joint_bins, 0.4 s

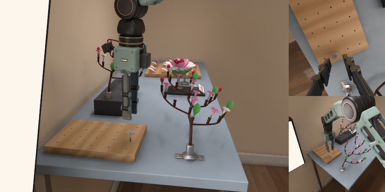R joints 3 44 -13 77 9 57 -8, 618 -123 123, 3 -3 -100, -16 -99 2, 35. Torso joints 403. Base. Camera 472 582 401, 14 -94 -31, -99 -15 1

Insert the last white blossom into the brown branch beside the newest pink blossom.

134 140 137 124 126 124 103 64 128 128 128 128
